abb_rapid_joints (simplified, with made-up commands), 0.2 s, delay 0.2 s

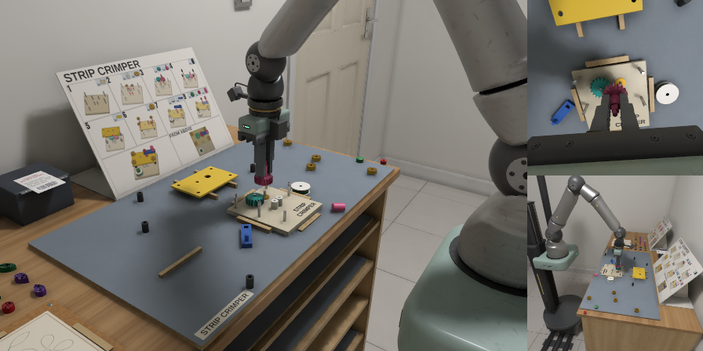R joints 5 28 0 111 1 41 -2, 513 -40 95, 0 1 -100, -7 -100 -1, 13. Torso joints 496. Base. Camera 23 670 486, 51 -74 -43, -82 -57 1
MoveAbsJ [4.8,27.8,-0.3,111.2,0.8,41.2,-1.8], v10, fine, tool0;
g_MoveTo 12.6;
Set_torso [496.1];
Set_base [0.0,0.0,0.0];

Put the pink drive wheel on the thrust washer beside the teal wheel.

MoveAbsJ [4.9,29.7,-1.7,110.7,1.7,39.7,1.5], v40, fine, tool0;
g_MoveTo 0.0;
